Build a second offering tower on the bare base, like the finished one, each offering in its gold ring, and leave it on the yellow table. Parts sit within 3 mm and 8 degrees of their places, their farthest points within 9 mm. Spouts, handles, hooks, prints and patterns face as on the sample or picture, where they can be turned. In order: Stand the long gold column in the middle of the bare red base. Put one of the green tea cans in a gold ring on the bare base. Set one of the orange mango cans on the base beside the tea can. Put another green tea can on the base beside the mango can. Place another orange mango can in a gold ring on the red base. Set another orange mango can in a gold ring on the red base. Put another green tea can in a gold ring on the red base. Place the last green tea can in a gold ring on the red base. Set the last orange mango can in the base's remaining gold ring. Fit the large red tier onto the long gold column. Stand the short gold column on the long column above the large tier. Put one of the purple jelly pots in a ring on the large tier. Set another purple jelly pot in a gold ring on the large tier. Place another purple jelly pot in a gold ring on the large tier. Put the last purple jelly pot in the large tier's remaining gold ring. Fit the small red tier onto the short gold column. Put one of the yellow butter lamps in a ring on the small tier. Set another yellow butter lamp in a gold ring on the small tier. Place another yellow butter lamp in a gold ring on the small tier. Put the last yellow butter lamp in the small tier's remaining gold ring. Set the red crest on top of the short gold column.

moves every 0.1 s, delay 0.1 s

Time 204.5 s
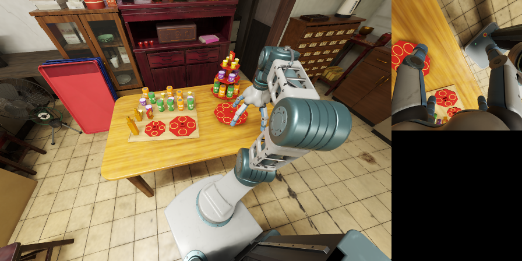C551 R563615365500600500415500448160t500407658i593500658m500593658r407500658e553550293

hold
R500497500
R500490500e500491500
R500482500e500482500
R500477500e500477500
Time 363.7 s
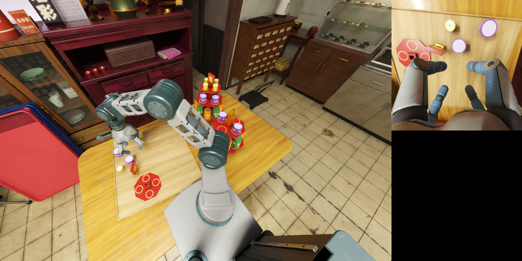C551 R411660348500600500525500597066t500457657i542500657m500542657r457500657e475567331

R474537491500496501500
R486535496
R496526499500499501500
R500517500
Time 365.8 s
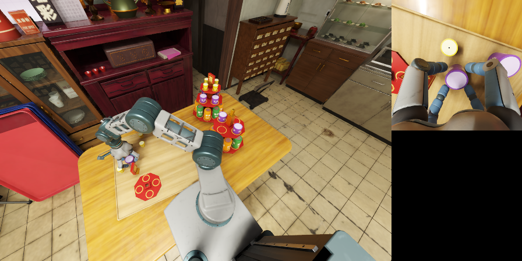C551 R399687343500600500505500600061t500459657i539500657m500539657r460500657e458582331

hold
Rt500503501i497500501m500497501r503500501
Rt500504500i495500500m500496500r504500500
Rt500505500i495500500m500495500r505500500
Rt500505500i495500500m500495500r505500500
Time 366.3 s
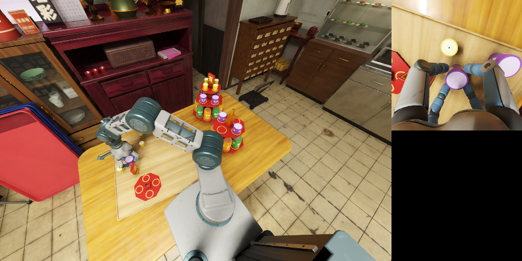C551 R399687343500600500505500600052t500464657i534500658m500535657r465500657e458582331

Rt500505500i500500499m500501500r499500500
Rt500502499i495500498m500496498r505500498
Rt500504497i490500496m500490496r510500496
Rt500506497i486500495m500485495r514500495
Rm500487496
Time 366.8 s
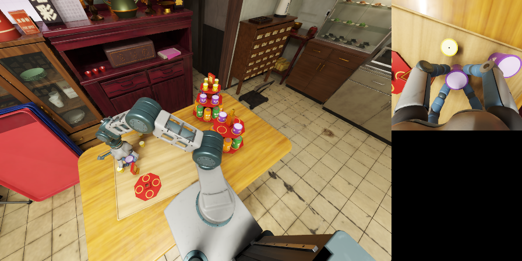C551 R399687343500600500505500600047t500467657i532500657m500533657r467500657e458582331

Rr512500496
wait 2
R500495500
R500490500
R500480500
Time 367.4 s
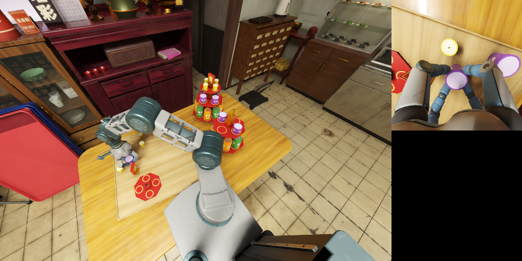C551 R399686343500600500505500600046t500468656i532500657m500533657r467500657e458582331

R501471500
R502458500500501499500e515483497
R504450500500502499500e518482497
R512447500500504500500
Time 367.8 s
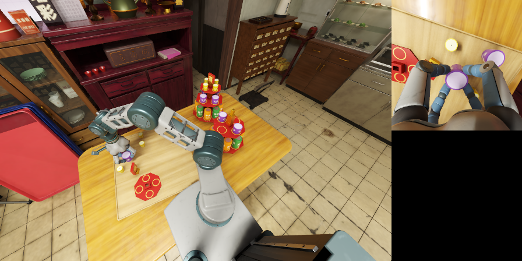C551 R400672343500600500506500600046t500468656i532500657m500533657r467500657e462576330

R521449499500505500500
R530454499500506500500
R537459500500507499500
R543464501500509499500
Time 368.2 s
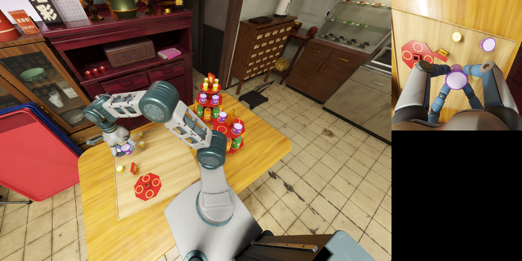C551 R409652343499600500514500599046t500468656i532500657m500533657r467500657e475565328

R546468501500510499500
R549472502500511499500
R551475503499512499500
R552478504499513499500
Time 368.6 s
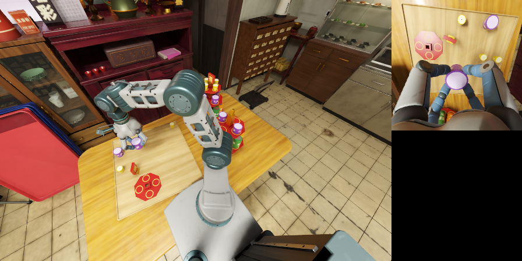C551 R429639344499600501528499596046t500468656i532500657m500533657r467500657e494556326

R552480505499513499500
R552481507500513499500
R553482508500513499500
R554484509500513499500
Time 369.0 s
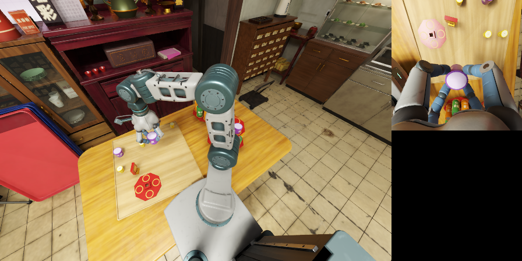C551 R450630347500600500546500589046t500468656i532500657m500533657r467500657e515551323

R553485511500512500500i488501496m500487495r512501496
R553486512499512500500
R553487513499513499500
R553488515500513499500
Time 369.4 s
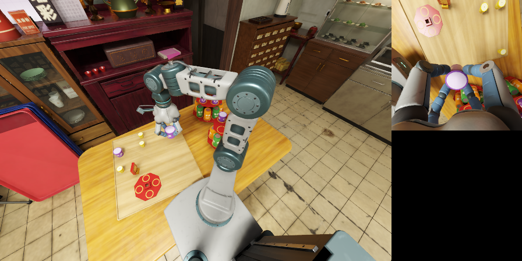C551 R473624351499600500561501579046t500468656i532500657m500533657r467500657e534549317

R552488516500513499500
R552489517500512499500
R552489519500512499500i488501496r512501496
R551490520500513499500i488501496r512501496
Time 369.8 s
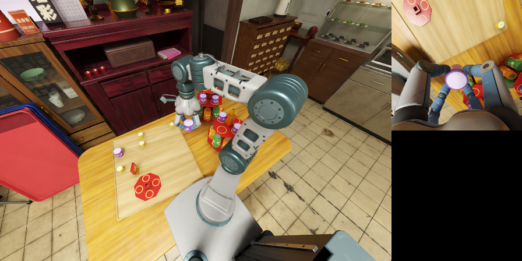C551 R495619358500600500574500567046t500468656i532500657m500533657r468500657e546549310

R551490521500513500500i488501496r512501496e511499490
R550490523500512500500i488501496r512501496e509499494
R550490524500512499500i488501496r512501496
R548491525500513499500i488501496r512501496
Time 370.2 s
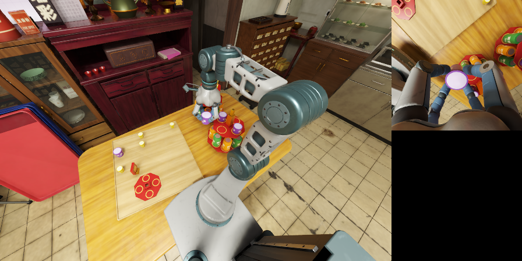C551 R516615368499600500585501552046t500468656i532500657m500533657r468500657e551549305

R547492526500513499500i488501496r512501496
R548492528501513500500i488502496r512502496
R547493529501513500500i488502496r512502496
R546494530500513499500i488502496r512502496
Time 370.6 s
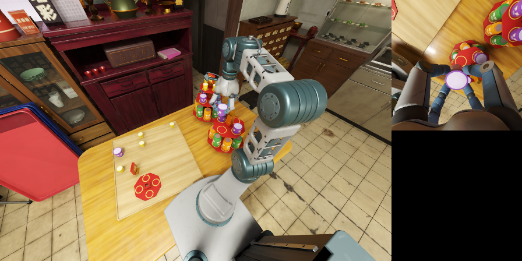C551 R537611379499600500594501535046t500468656i532500657m500533657r468500657e552549307

R546495531500512499500i488502496r512502496
R544497532501512499500i488502496r512502496
R542501531501512500500i488502496r512502496e510508530
R534506527501511500500i488502496r512502496
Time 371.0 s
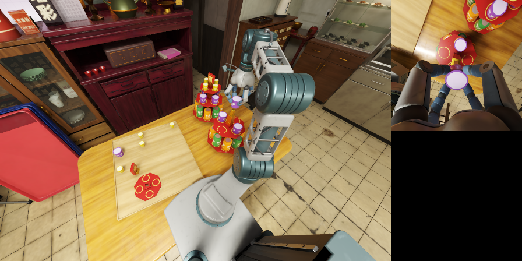C551 R556610392500600500598500518046t500468656i532500657m500533657r468500657e553550318

R525513521501510500500i488502496r512502496
R512524512501508500500i488502496r512502496
R503536505500507500500i488502496r512502496
R500546501500506499500i488502496r512502496
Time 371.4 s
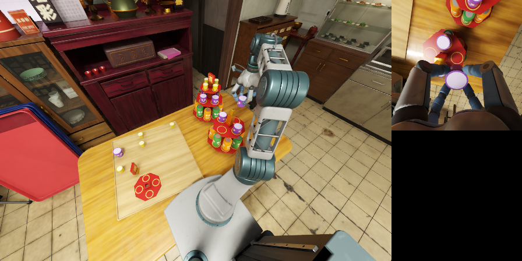C551 R565617399499600500600501504046t500468656i532500657m500533657r468500657e557553327

R499551500501504499500i488502496r512502496
R499548499501503500500i488502496r512502496
R499541499i488502496r512502496
R499529500i488502496r512502496
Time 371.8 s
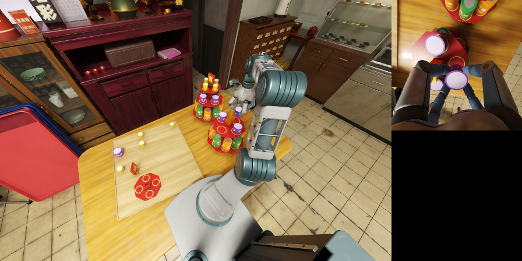C551 R565638399500600500600500498046t500468656i532500657m500533657r468500657e557554329

R499517500i488502496r512502496
R500507500i488502496r512502496
Ri488502496r512502496
Ri488502496r512502496
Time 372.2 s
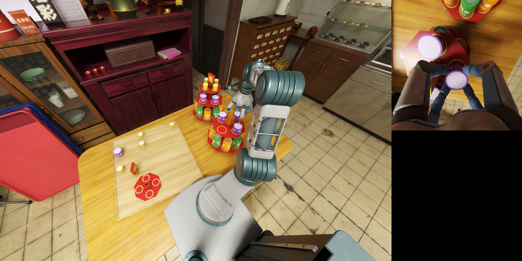C551 R565645399500600500600500498046t500468656i532500657m500533657r468500657e557555331

Ri488502496r512502496
Ri488502496r512502496
R500502500500501500500i488502496r512502496
R500505500i488502496r512502496
R499508500500501500500i488502496r512502496
R499508499i488502496r512502496
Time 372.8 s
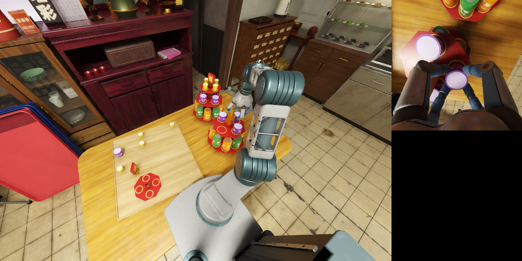C551 R565646399500600500600500497046t500468656i532500657m500533657r468500657e558556331

R500506499i488502496r512502496
R500504500i488502496r512502496
R500502500t500503499i494501498m500493498r506501498
Rt500499500i501500500m500499500r501500500
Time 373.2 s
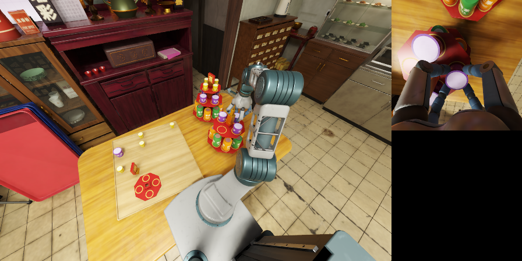C551 R565648399500600500600500497046t500468656i532500657m500533657r467500657e558556332

Rt500498500i502500500m500502500r498500500
Rt500496500i504500500m500504500r496500500
Rt500496500i504500500m500505500r495500500
R500500500
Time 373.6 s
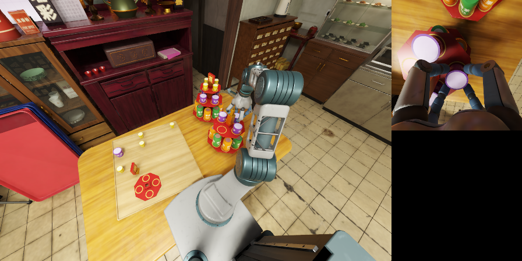C551 R565648399500600500600500497052t500464657i535500657m500536657r464500657e558556332

Rt500498500i504500500r497500500
Rt500498501m500502500
hold
Rr499500500
Ri501500500
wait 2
R500496500
R500490500
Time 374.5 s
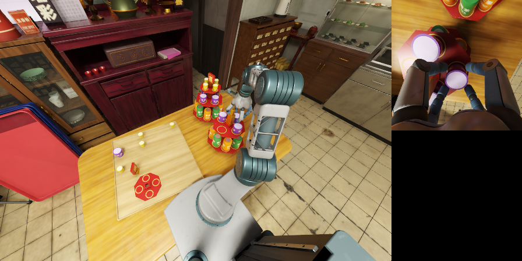C551 R565648399500600500600500497060t500460658i540500657m500540658r460500657e558556332

R500480500e501498494
R500470500t500497500i503500500m500503500r497500500e501497492
R500458500500499500500e499496490
R499450500500498500500i502500500m500502500e497495491
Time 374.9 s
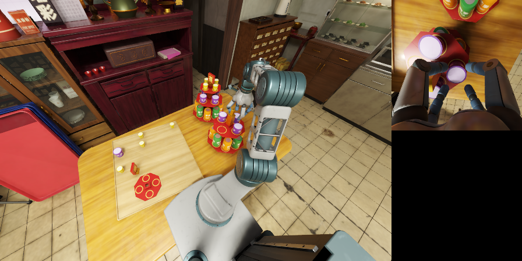C551 R565641399500600500600500497061t500460658i541500657m500540658r460500657e558555330

R498449500499497500500e496496494
R495452499499495500500e495497497
R484461497499494500500e492496496
R470471494500493500500e489496494
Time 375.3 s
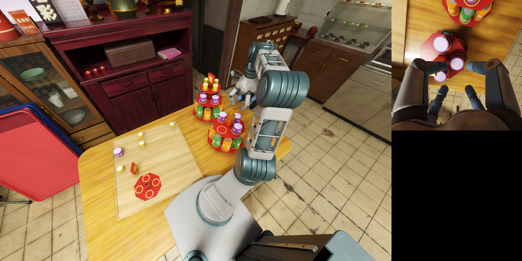C551 R564620399500600500600500501066t500458658i542500657m500542658r457500657e556553327

R457483491500491500500e486495491
R449493489499490500500e485496491
R445501489499489500500e485496492
R445506489500489500500e487497493
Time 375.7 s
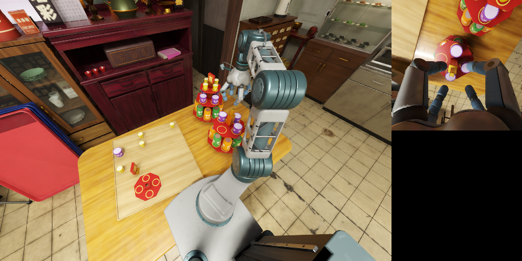C551 R548611395500600500599500513066t500458658i542500657m500542658r457500657e551551323

R445509488500488500500e487498495
R446511488500488500500e487498498
R446513489500488500500e487499502
R446514490500489500500
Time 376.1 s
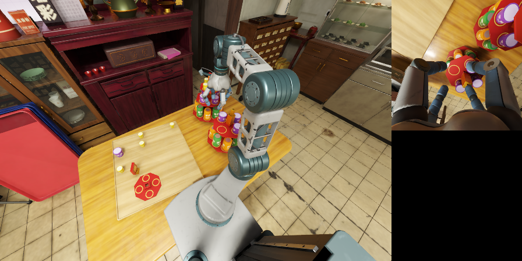C551 R525615390500600500595500530066t500458658i542500657m500542658r457500657e545550321

R447515489500489501500
R447516489500488501500
R447516489500488501500
R448517489500488500500
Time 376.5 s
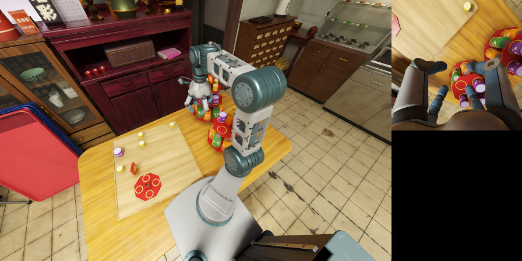C551 R503621385500600500589499545066t500458658i542500657m500542658r457500657e538550323

R448518489499488500500
R448518489500489501500
R448518489500489501500
R448518489500488501500
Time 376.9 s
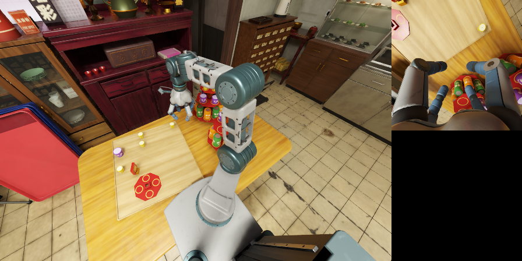C551 R480629381501600500580500560066t500458658i542500657m500542658r457500657e528551328

R447518489500488501500
R448518489500488500500
R448518489500489500500e464512511
R448518490500489501500
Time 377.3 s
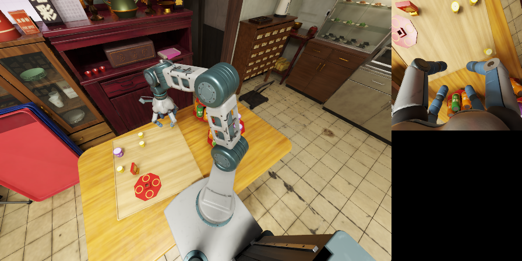C551 R458637375501600500569500573066t500458658i542500657m500542658r457500657e513554333

R448519489500488501500
R448519489501488501500
R448520489501488501500
R449520490500489501500
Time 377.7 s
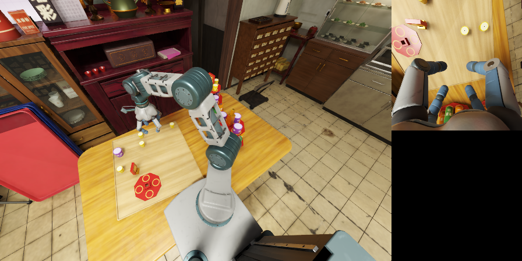C551 R436644371501600500555500583066t500458658i542500657m500542658r457500657e496560336

R449520490500489500500
R449521489500489500500
R450522489501489501500e458525501
R450523490501490501500
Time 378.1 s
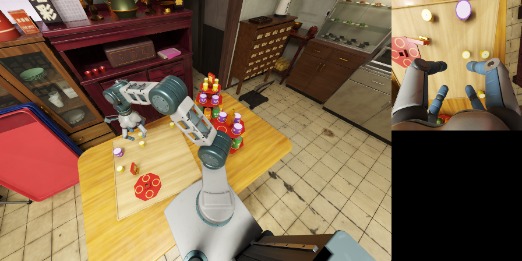C551 R415653366501600499541500591066t500458658i542500657m500542658r457500657e477567338

R451524490500492501500
R450526489500493501500
R452527490501495501500
R455529491501496501500
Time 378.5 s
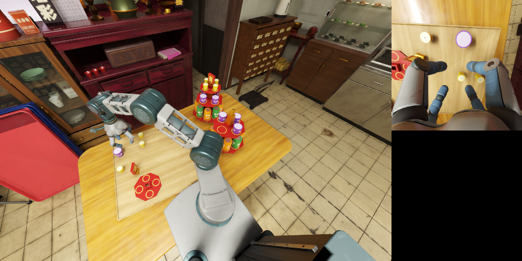C551 R394664361501600499529500596066t500458658i542500657m500542658r457500657e459580337

R462530492500497501500
R471529494
R483522497
R492515500501500501500
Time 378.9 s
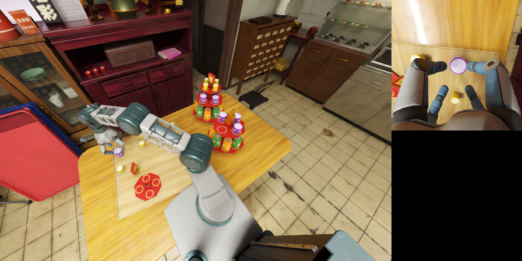C551 R378676358501600499524500597066t500458658i542500657m500542658r457500657e444592335

R498507501
hold
hold
hold
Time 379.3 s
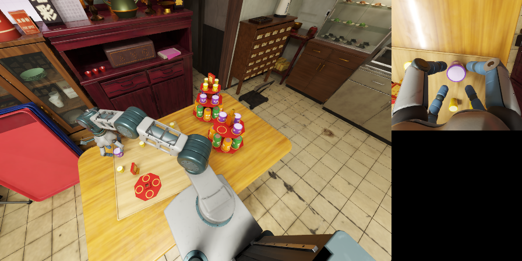C551 R376680358500600500524500597066t500458658i542500657m500542658r457500657e441595335

hold
R500505500500498500500
R500511499500497500500
R500514499
R501514499t500501500i499500500m500499500r501500500e499509501
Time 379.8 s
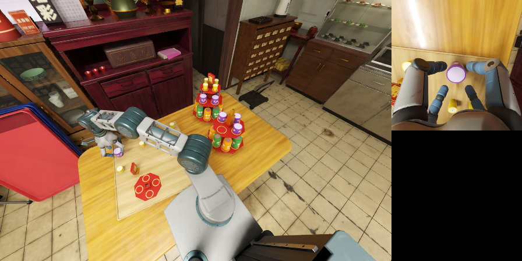C551 R375682358500600500522500597066t500458658i542500657m500542658r457500657e441596335

R501511500t500504499i494500499m500494499r506500499e499510502
R500508501t500501500i499500500m500499500r501500500e500507501
R500505501t500504499i495500499m500495499r505500499
Rt500499500i501500500m500501500r499500500
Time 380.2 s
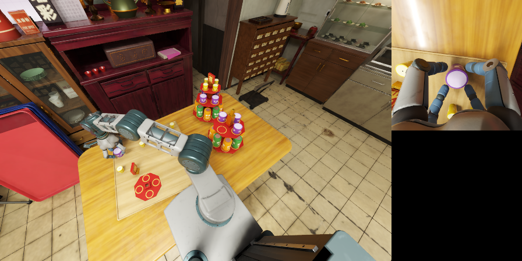C551 R376687357500600500522500598060t500460657i539500657m500539657r460500657e441599335

hold
Rt500504501i496500501m500496501r503500501
Rt500504501i496500501m500496501
Rt500505500i496500500m500495500
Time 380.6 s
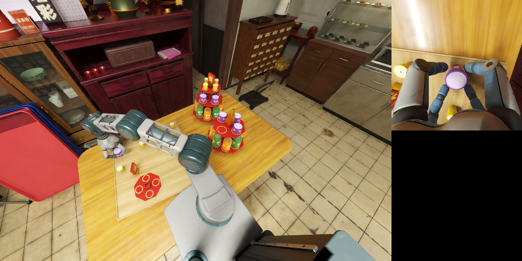C551 R376687357500600500522500598057t500462658i538500657m500538658r462500657e441599335

Rt500506500i495500500m500494500r505500500
Rt500506500i494500500m500494500r506500500
Rt500503500m500495500
Rt500502499i498500499m500497499r502500499
Rt500505498i494500497m500492497r507500497
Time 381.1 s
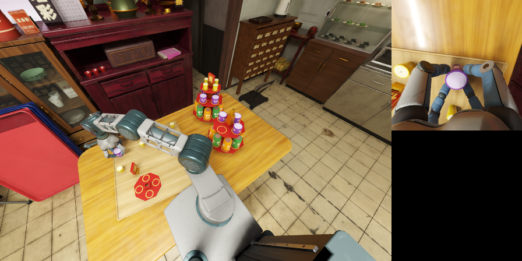C551 R376687357500600500522500598047t500467658i533500658m500533658r466500658e441599335

Rt500509496i489500495m500488495r512500495
Rt500510496i487500495m500486494r513500495
Rt500509497
Rm500487495
hold
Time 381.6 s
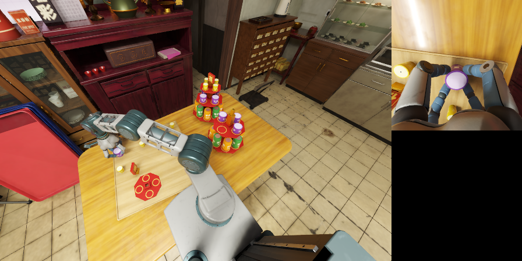C551 R376687357500600500522500598045t500468657i532500657m500532657r467500657e441599335

hold
R501495500
R503490500
R509482501
R517476502
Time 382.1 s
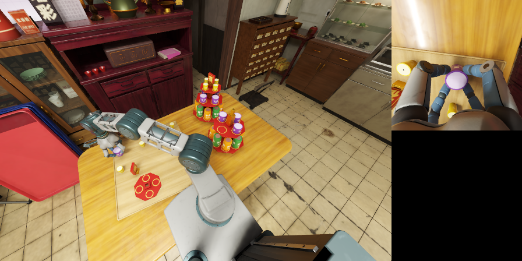C551 R377685358500600500522500598045t500468657i532500657m500532657r467500657e441598335

R529470504
R540468505
R547469506
R549471506
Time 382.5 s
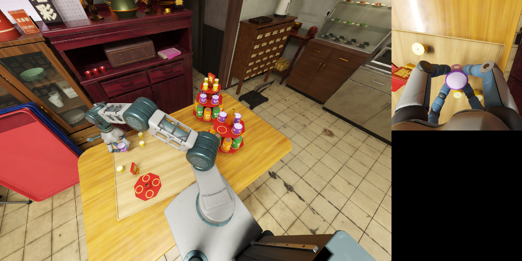C551 R390672359499600501522499598045t500468657i532500657m500532657r467500657e452586336

R550474506
R551475506
R552476507
R552477507e547479499
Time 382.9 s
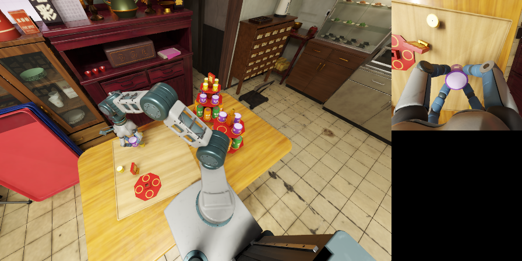C551 R413660363499600501522500598045t500468657i532500657m500532657r467500657e476569337

R553478507
R553479507
R552479506
R552480506
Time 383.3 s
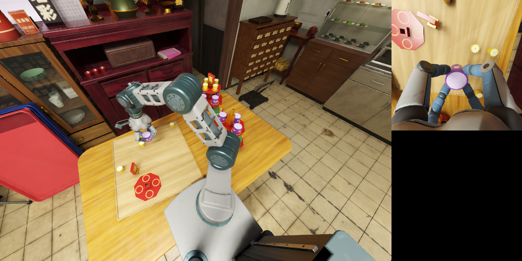C551 R433653365499600501522500598045t500468657i532500657m500532657r467500657e492563336

R553480507
R553480507
R553481507
R554481507
